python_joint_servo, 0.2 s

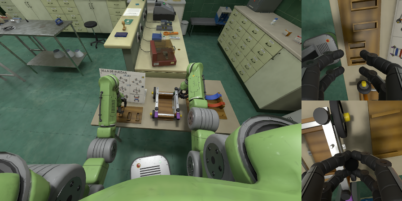R joints 16 -3 90 11 140 120 -126, 536 -327 172, 1 1 -100, -36 -93 -1, 0, tips 19 -7 146, 18 6 145, -18 6 146, -18 -6 146. L joints -7 -15 70 63 108 162 -85, 480 146 188, 0 0 -100, 94 -34 0, 29, tips 19 22 147, 18 -23 147, -18 -22 146, -18 23 147. Torso joints 802. Base. Head -8 56. Camera 104 -11 808, 55 -8 -83, -14 -99 0
right.servo_j([0.282, -0.045, 1.563, 0.188, 2.438, 2.091, -2.193])
right.gripper.move(0.000)
right.move_thumb(0.019, -0.007, 0.146)
right.move_index(0.018, 0.006, 0.145)
right.move_middle(-0.018, 0.006, 0.146)
right.move_ring(-0.018, -0.006, 0.146)
left.servo_j([-0.128, -0.268, 1.219, 1.106, 1.881, 2.826, -1.476])
left.gripper.move(0.029)
left.move_thumb(0.019, 0.022, 0.147)
left.move_index(0.018, -0.023, 0.147)
left.move_middle(-0.018, -0.022, 0.146)
left.move_ring(-0.018, 0.023, 0.147)
torso.move(0.802)
base.move(0.000, 0.000, 0.000)
head.move(-0.140, 0.979)

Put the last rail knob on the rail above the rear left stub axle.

right.servo_j([0.206, 0.064, 1.505, 0.141, 2.433, 2.100, -2.289])
right.move_thumb(0.019, 0.000, 0.143)
right.move_index(0.018, -0.005, 0.141)
right.move_middle(-0.018, -0.006, 0.140)
right.move_ring(-0.018, 0.005, 0.140)
left.move_index(0.018, -0.023, 0.146)
head.move(-0.138, 0.979)
